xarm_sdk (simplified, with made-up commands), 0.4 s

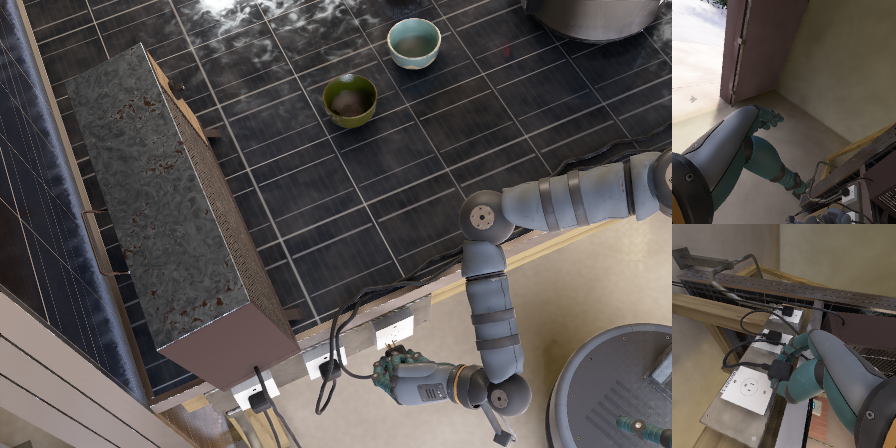R 434 -368 741, -29 -77 -56, 94 -34 -2, 27, tips 17 25 124, 23 68 126, 7 68 125, -10 43 56, -22 42 51. L 430 -19 1057, 47 -73 -49, -86 -51 -6, 96, tips 15 12 123, 21 -106 124, 4 -106 125, -13 -107 122, -28 -104 102. Camera 745 -59 2016, -29 -39 -88, -71 70 -8
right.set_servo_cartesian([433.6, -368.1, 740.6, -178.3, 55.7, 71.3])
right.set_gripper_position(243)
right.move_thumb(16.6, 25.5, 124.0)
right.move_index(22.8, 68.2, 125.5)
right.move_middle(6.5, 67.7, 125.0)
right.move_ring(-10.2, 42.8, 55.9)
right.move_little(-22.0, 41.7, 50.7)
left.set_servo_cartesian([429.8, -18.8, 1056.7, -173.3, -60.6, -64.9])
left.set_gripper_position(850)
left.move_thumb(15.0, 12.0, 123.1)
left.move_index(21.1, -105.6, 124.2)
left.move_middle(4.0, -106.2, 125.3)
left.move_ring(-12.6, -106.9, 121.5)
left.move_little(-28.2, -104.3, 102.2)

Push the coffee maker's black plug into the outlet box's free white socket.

right.set_servo_cartesian([409.0, -378.6, 684.8, -179.3, 57.7, 69.5])
right.set_gripper_position(110)
right.move_thumb(20.1, 64.5, 106.5)
right.move_index(21.3, 46.1, 118.3)
right.move_middle(5.3, 48.3, 116.7)
right.move_ring(-10.6, 42.3, 55.8)
right.move_little(-21.3, 40.9, 51.4)
left.set_servo_cartesian([430.0, -18.9, 1056.9, -173.2, -60.6, -65.0])
